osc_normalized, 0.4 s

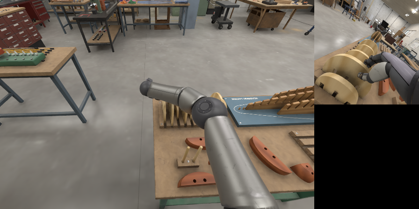R 634 -102 151, 29 -18 -94, 1 -98 19, 17, tips 13 25 105, 20 55 105, 5 54 106, -8 34 56. Base. Camera 132 -4 649, 69 -2 -72, -3 -100 0

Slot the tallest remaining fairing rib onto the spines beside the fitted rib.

[0.000, 0.000, 0.000, 0.000, 0.000, 0.000, 1.00, 0.001, 0.031, 0.000, 0.001, -0.029, -0.002, 0.000, -0.035, 0.000, 0.000, 0.000, 0.000, 0.000, 0.000, 0.000]
